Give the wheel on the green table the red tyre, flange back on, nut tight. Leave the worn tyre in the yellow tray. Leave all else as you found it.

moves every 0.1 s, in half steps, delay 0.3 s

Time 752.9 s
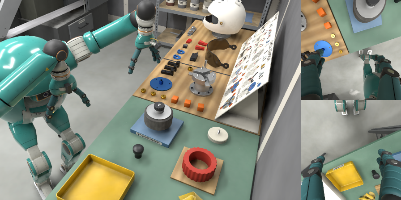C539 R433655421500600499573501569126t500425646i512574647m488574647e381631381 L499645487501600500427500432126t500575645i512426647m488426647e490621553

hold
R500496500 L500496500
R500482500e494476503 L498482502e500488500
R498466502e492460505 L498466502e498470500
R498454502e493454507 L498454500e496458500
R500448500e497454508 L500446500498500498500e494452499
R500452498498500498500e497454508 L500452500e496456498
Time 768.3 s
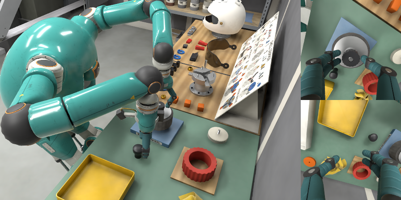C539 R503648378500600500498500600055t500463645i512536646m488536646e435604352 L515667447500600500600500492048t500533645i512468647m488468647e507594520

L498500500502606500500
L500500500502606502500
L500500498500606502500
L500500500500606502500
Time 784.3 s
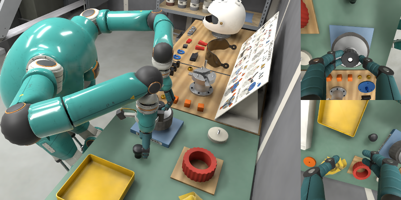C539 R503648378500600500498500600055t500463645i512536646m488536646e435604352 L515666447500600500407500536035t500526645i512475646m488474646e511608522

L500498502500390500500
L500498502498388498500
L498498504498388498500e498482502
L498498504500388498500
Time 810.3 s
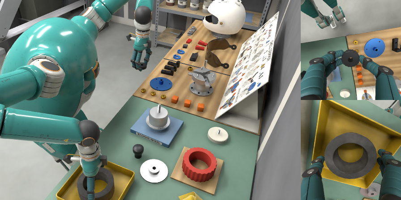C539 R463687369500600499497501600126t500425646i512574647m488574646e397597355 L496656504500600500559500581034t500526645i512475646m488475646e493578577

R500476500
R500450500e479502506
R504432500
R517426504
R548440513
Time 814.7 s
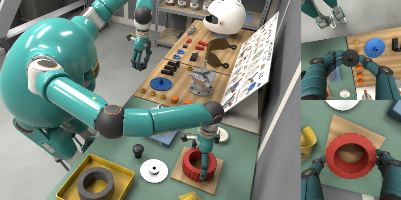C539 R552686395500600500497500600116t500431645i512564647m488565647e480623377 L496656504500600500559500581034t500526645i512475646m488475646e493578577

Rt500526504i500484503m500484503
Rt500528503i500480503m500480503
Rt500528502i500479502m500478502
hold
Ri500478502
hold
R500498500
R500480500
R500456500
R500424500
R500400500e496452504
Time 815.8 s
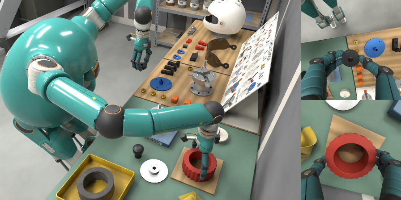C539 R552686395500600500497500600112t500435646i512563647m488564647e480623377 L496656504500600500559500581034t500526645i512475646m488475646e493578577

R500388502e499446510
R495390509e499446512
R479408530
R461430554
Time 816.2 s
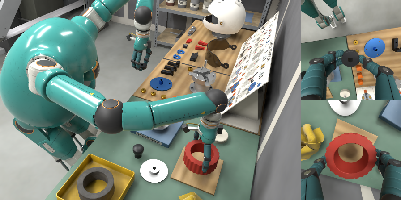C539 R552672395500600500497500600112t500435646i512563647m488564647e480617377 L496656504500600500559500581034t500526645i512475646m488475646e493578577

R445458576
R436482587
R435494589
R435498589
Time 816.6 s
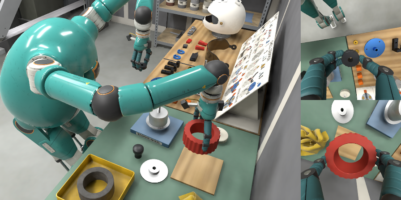C539 R548652401500600500497500600112t500435646i512563647m488564647e478607377 L496656504500600500559500581034t500526645i512475646m488475646e493578577

R435500591e503492506
R435500593e507488513
R435498593e512488519
R436502587500500504500e517490524
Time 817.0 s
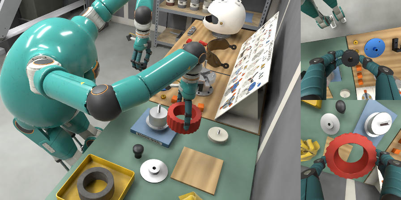C539 R535650420501600499497501600112t500435646i512563647m488564647e476606376 L496656504500600500559500581034t500526645i512475646m488475646e493578577

R449514571
R463538550
R481548526
R495550507
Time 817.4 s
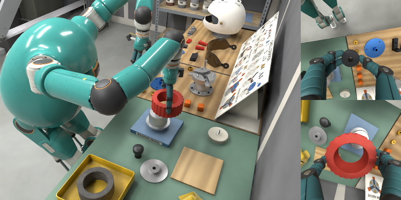C539 R520650442500600499497501600112t500435646i512563647m488564647e480603381 L496656504500600500559500581034t500526645i512475646m488475646e493578577

R500542500
R500532500
R500524500
R500520500
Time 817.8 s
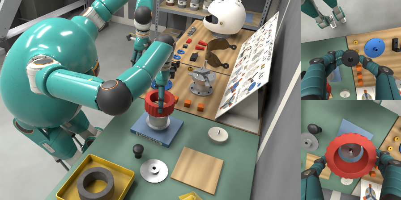C539 R516660447500600499498501600112t500435646i512563647m488564647e481607381 L496656504500600500559500581034t500526645i512475646m488475646e493578577

R500512500
hold
hold
hold
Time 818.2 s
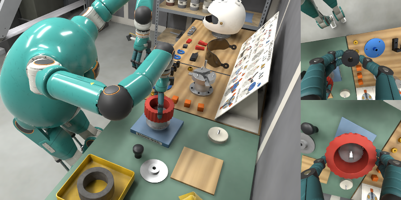C539 R516666447500600500497500600112t500435646i512563647m488564647e482611381 L496656504500600500559500581034t500526645i512475646m488475646e493578577

R500516500
R500534500
R500538500t500526502m500477503
R500534500
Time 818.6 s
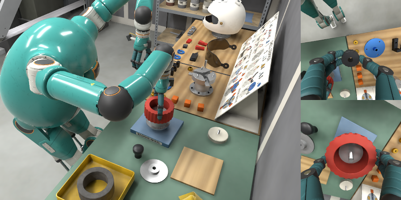C539 R516667447500600500497500600112t500435646i512563647m488564647e482611381 L496656504500600500559500581034t500526645i512475646m488475646e493578577

R498526500
R498518500
R500508500
hold
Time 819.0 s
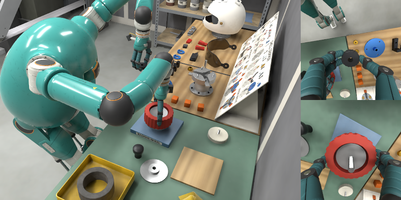C539 R516675447500600500497500600112t500434646i512563647m488564647e483615381 L496656504500600500559500581034t500526645i512475646m488475646e493578577

R500506498500500500500
hold
hold
R502504500t500520502i500484502m500483502e500496500
R502500500t500507501i500495501m500494501e500492502
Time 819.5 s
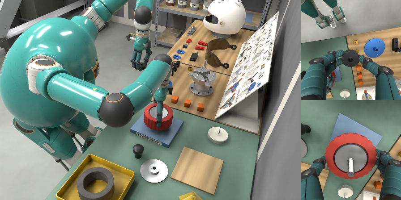C539 R516677447500600500497500600112t500434646i512563647m488564647e482616380 L496656504500600500559500581034t500526645i512475646m488475646e493578577

Rt500499500i500501500m500501500
R500496498t500498500i500502500m500502500
R500474500t500497500i500503500m500503500
R500446500t500497500i500504500m500504500
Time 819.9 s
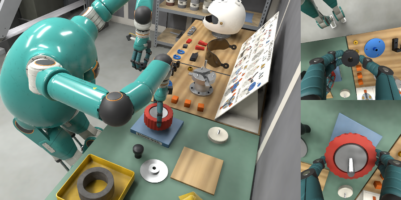C539 R516677447500600500497500600114t500433645i512564647m488565647e482615380 L496656504500600500559500581034t500526645i512475646m488475646e493577577

R500420498t500496501i500508500m500507500
R501412490t500501501i500496500m500495500
R499438454t500515500i500488500m500488500
R495472414t500513500i500489500e448482445
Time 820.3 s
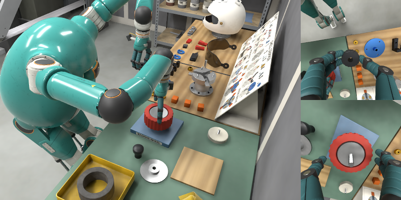C539 R516669447500600500497500600122t500429645i512568647m488569647e482613381 L496656504500600500559500581034t500526645i512475646m488475646e493577576

R493494392t500509499i500490499m500489499
R493502390t500505500i500489500m500489500
R493506390t500504500i500489500m500488500
R495506390t500506500i500488500m500487500
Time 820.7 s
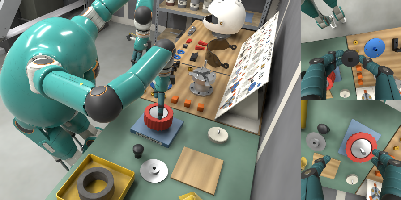C539 R515657434500600500497500600101t500441646i512559647m488559647e476607374 L496656504500600500559500581034t500526645i512475646m488475646e493578577

R495506390t500507500i500489500m500488500
R495512394t500508500i500489500m500495500
R495540410t500509500i500495500m500495500e447506471
R497572430t500509500i500496500m500496500e462510480
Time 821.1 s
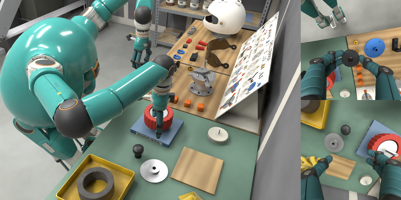C539 R514658410500600500497500600081t500447646i512545647m488544646e460608361 L496656504500600500559500581034t500526645i512475646m488475646e493578577

R498592458t500509500
R498596482500500498500t500500499i500496500m500497500
R500578496t500507499i500491499m500491499
R500554500t500503500i500498500m500498500
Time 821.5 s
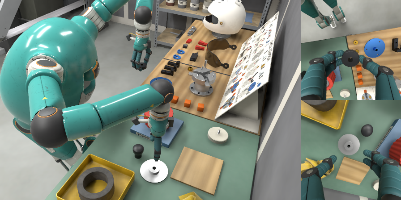C539 R512669392499600500497500600063t500457646i512538647m488538646e449609355 L496656504500600500559500581034t500526645i512475646m488475646e493578577

R500526502t500511499i500495499m500494499
R498508500t500501500i500504500m500504500
R500500500
hold
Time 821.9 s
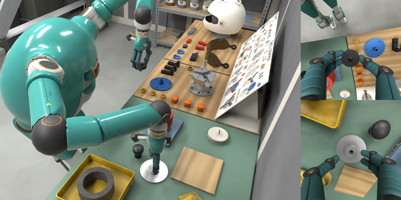C539 R512685391500600500497500600052t500463645i512532646m488532646e448614354 L496656504500600500559500581034t500526645i512475646m488475646e493578577

hold
Rt500499500
R500510500
R500528502
R500540502
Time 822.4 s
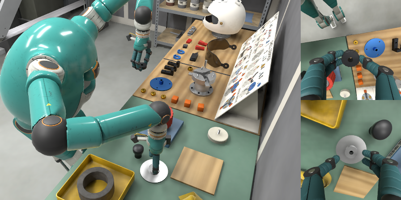C539 R512685391500600500497500600055t500464645i512535646m488536646e448615354 L496656504500600500559500581034t500526645i512475646m488475646e493578577

R498540500
R498530500
R500514500
hold
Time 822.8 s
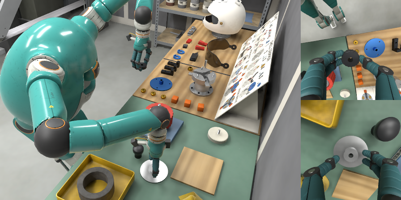C539 R512691391500600500497500600055t500463645i512536646m488536646e449617354 L496656504500600500559500581034t500526645i512475646m488475646e493578577

R500500500
Rt500505500i500495500m500495500
hold
Rt500505500i500495500
Rt500505500i500495500m500496500
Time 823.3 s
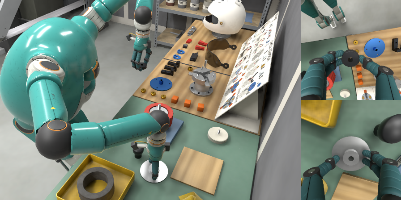C539 R512694391500600500497500600055t500463645i512535646m488536646e450618354 L496656504500600500559500581034t500526645i512475646m488475646e493578577

Rt500505500i500495500m500496500
Rt500505500i500495500m500496500
Rt500505500i500495500m500496500
Rt500505500i500495500m500496500
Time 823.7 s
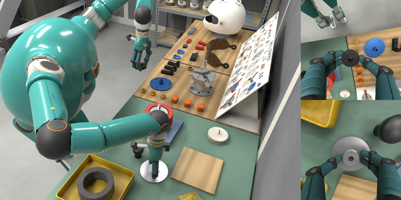C539 R512694391500600500497500600044t500469645i512530646m488531646e450618354 L496656504500600500559500581034t500526645i512475646m488475646e493578577

Rt500499500i500495500m500496500
Ri500501500m500496501
Rt500509497i500494498m500495499
Rt500520494i500488496m500490497
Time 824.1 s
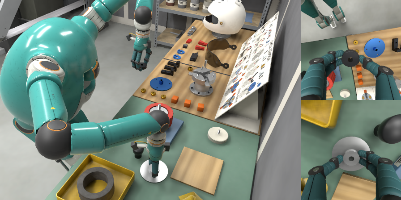C539 R512694391500600500497500600034t500473646i512524647m488526646e450618354 L496656504500600500559500581034t500526645i512475646m488475646e493578577

Rt500526490i500482494m500484494
Rt500524491
Ri500481494m500482494
hold
hold
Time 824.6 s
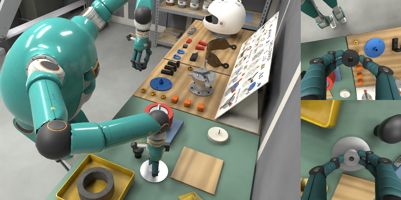C539 R512694391500600500497500600031t500476645i512524646m488525646e450618354 L496656504500600500559500581034t500526645i512475646m488475646e493578577

R500476500
R500450500
R500420500e492468503
R500400500e492464503
R500388500e490462503
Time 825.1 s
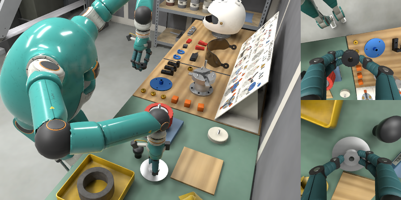C539 R512691391500600500497500600030t500476645i512523646m488525646e449618354 L496656504500600500559500581034t500526645i512475646m488475646e493578577

R500390504
R503402530
R504420558
R507448586
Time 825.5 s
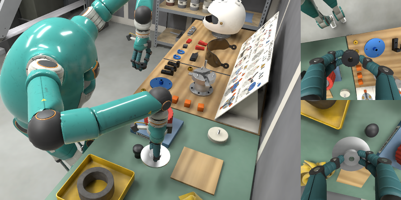C539 R512669391501600500497500600030t500476645i512523646m488525646e447610354 L496656504500600500559500581034t500526645i512475646m488475646e493577577

R506474604
R505490610498500502500e571494545
R505496610e569494549
R505498610e568494555
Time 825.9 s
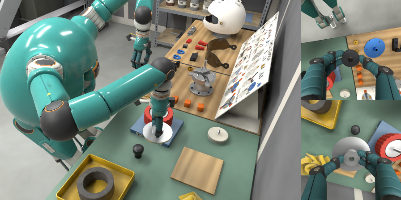C539 R513654408501600500497500600030t500476645i512523646m488525646e457606360 L496656504500600500559500581034t500526645i512475646m488475646e493577576

R505498610e567494562
R504500604e561496562
R505502592e552500559
R504516560e534504541
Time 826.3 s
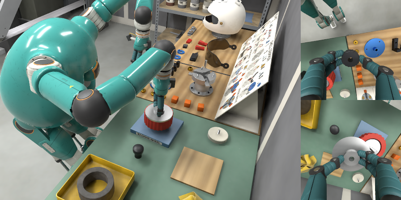C539 R515654432500600499497501600030t500476645i512523646m488525646e473605372 L496656504500600500559500581034t500526645i512475646m488475646e493578577

R501530530
R501528508502500500500
R500524500
R500520500
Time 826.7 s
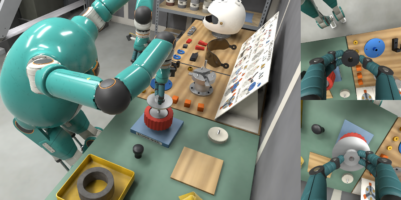C539 R516657447500600499497501600030t500476645i512523646m488525646e481606382 L496656504500600500559500581034t500526645i512475646m488475646e493577577

R498518500
R500510500
R500502500
hold
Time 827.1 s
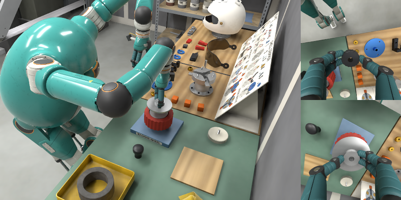C539 R516662447500600500497500600030t500476645i512523646m488525646e482608381 L496656504500600500559500581034t500526645i512475646m488475646e493577576

hold
R500520500
R500540500
R500542500
R500528500t500517494i500486496m500486495
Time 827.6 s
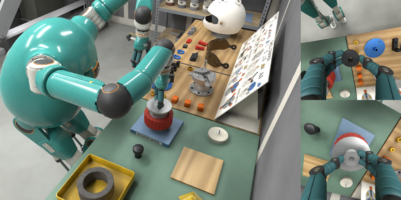C539 R516662447500600500497500600030t500476645i512523646m488525646e482609381 L496656504500600500559500581034t500526645i512475646m488475646e493577577

R500512500t500506499i500495499m500495499
Rt500499500i500501500m500501500
R500500498t500498500i500502500m500502500
Rt500497500i500503500m500503500
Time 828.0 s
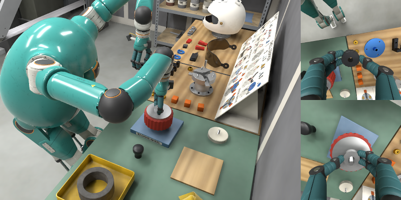C539 R516670447500600500497500600031t500476645i512523646m488524646e482613381 L496656504500600500559500581034t500526645i512475646m488475646e493577577

Rt500496500i500504500m500504500
Rt500491500i500509500m500508500
Rt500490500i500507500m500506500
Rt500493500
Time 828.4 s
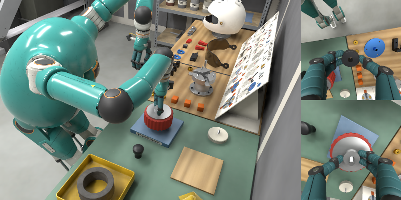C539 R516670447500600500497500600036t500473645i512526646m488527646e482613381 L496656504500600500559500581034t500526645i512475646m488475646e493577577

R500498500t500499500
R500474500
R500446498t500497500i500505500m500504500 L502500498
R493440471t500488500i500513500m500513500e478466480 L506500481500496500500
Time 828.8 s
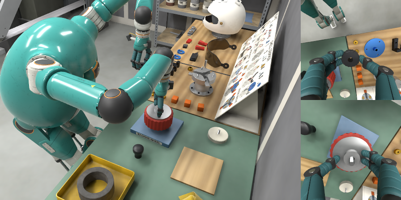C539 R516670447500600500497500600052t500464645i512533646m488534646e482613380 L496656504500600500559500581034t500526645i512475646m488475646e493577577

R486450437t500480500i500520500m500520500e458470458 L514500458500492500500
R483468411t500478500i500524500m500525500e439482438 L523498431500486498500
R480482400t500474500i500527500m500524500 L530498415500480498500
R479488396t500479500i500520500m500519500 L533496406500478500500
